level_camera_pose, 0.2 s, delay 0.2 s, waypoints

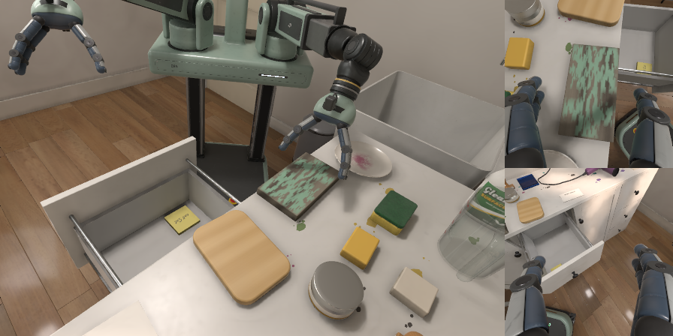R -360 266 569, 18 66 -73, -97 0 -25, 126, tips 0 -75 146, 12 74 147, -12 74 147. L 181 388 495, -30 83 -47, -79 5 61, 126, tips 0 77 145, 12 -76 146, -12 -76 146. Camera 1316, 7 66 75, 99 -11 0
R410566392518566427403500475126t500500500i500500500m500500500 L545597374470583453421505561126t500500500i500500500m500500500

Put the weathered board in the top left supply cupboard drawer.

L542609370470583452420505559126
